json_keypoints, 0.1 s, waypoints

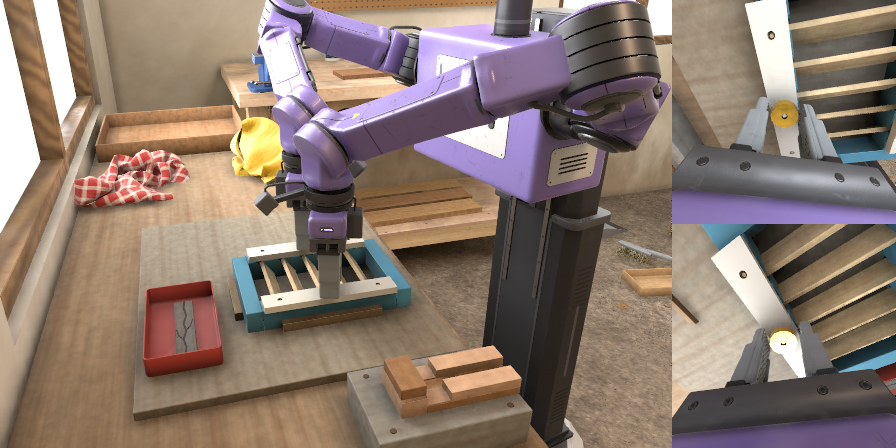R 445 -19 874, 0 0 -100, 52 85 0, 37. L 478 134 874, 0 0 -100, -53 -85 1, 37. Base. Camera 814 788 1309, -42 -80 -42, -88 47 -1
{"right": {"points": [444.6, -19.0, 993.6, 429.6, -43.1, 873.6, 459.5, 5.5, 873.7]}, "left": {"points": [478.7, 134.3, 994.0, 463.2, 109.6, 874.1, 493.3, 158.1, 873.8]}, "base": [0.0, 0.0, 0.000]}

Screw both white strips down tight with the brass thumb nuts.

{"right": {"points": [445.2, -19.5, 993.5, 458.3, -44.7, 873.5, 431.7, 5.7, 873.6]}, "left": {"points": [477.9, 133.4, 994.2, 491.3, 107.9, 874.3, 464.5, 158.3, 874.1]}, "base": [0.0, 0.0, -0.001]}
